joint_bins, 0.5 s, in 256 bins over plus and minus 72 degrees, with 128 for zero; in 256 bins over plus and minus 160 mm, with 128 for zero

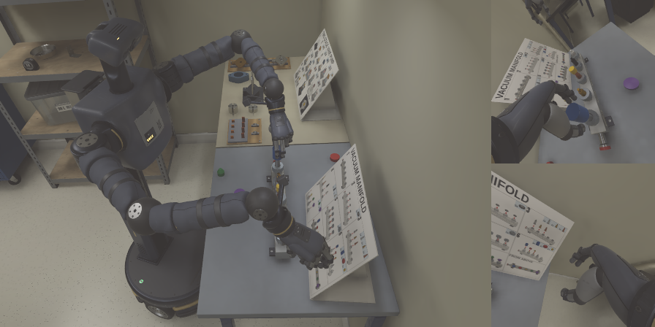R joints 88 32 -63 49 63 -72 12, 756 -310 263, 0 0 -100, 100 3 0, 58, tips 15 11 124, 24 83 125, 6 84 125, -10 40 66, -21 39 60. L joints 105 52 -109 105 104 -44 -11, 534 151 173, 0 0 -100, -52 85 0, 53, tips 15 -13 124, 24 -81 126, 6 -81 126, -10 -41 63, -21 -39 56. Torso joints 713. Base. Camera 833 -791 1062, -30 65 -69, 93 35 -7

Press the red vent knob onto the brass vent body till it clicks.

128 128 128 128 128 128 128 154 128 128 128 128 128 128 128 128 128 128 128 128 128 128 128 131 128 130 128 130 124 128 143 128 128 128 128 128 128 128 128 128 128 128 130 128 128 131 128 128 128 128
